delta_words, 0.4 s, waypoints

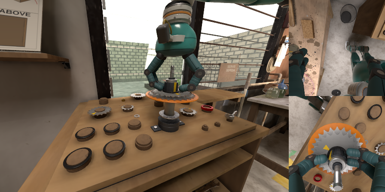R 70 60 254, 0 100 0, -88 0 48, 37, tips 0 -28 129, 12 27 130, -12 27 130. L -419 -182 -101, 0 100 0, 87 0 50, 126, tips 0 75 145, 12 -74 147, -12 -74 147. Base. Head -30 16. Camera 179, 0 27 96, 100 0 0

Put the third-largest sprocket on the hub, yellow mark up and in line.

R up 4 open 4t500498501i500501500m500501500 B500500500
